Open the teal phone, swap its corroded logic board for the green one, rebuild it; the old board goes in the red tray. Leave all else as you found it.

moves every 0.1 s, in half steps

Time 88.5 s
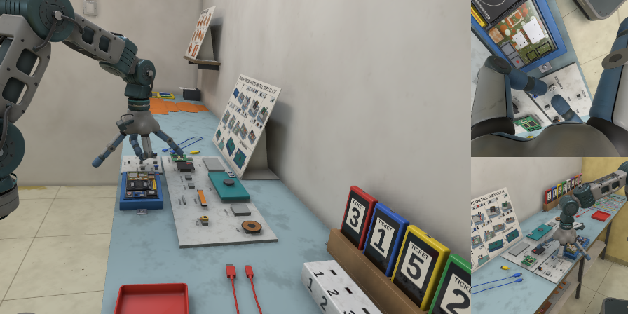C518 R439590478504600503447500585017t500482628i624500639m500517628r377500638e407498419

R496488417498532501500m500503500
R496498420498530504500
R497502427498528504500
R496504446497522503500
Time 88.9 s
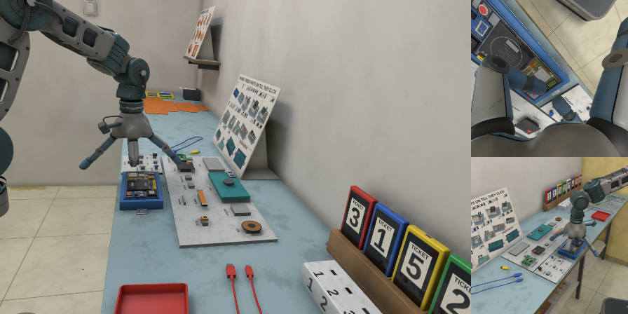C518 R438590462503600501467500594020t500480628i624500638m500519628r377500638e404495406

R499506464498514501500
R500506482
R499502493500502500500
R499500498
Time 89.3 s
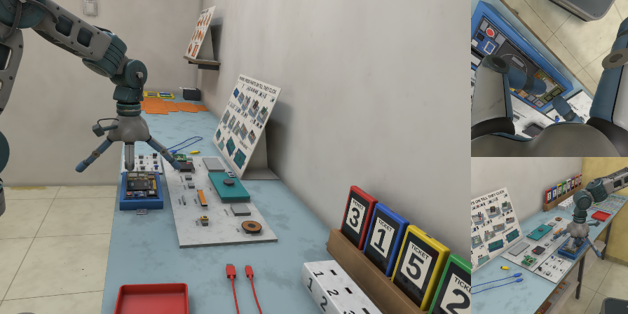C518 R438590459503600501471500596020t500480628i624500638m500519628r377500638e403494403

hold
hold
R500510500
R500520500
R500522500
